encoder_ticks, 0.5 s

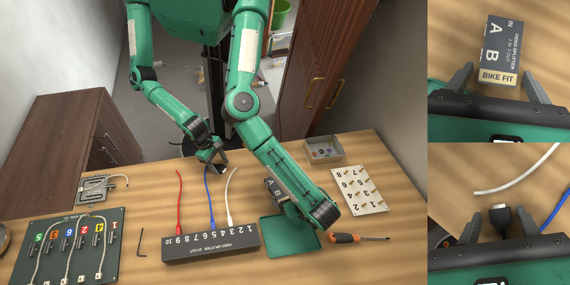R joints 39 -13 -74 67 -140 61 -13, 460 310 27, 6 50 -86, 99 -12 0, 60. L joints 67 14 110 51 -92 -99 -20, 474 588 31, -37 -44 -81, -76 65 0, 85. Torso joints 806. Camera 850 552 830, -49 -33 -81, -48 87 -6
2489,1904,1211,2814,458,2747,1895,60,2810,2209,3297,2627,997,923,1823,85,806

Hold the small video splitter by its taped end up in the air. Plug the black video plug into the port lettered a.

2483,1906,1207,2800,456,2728,1887,57,2798,2214,3302,2612,1009,934,1835,82,806
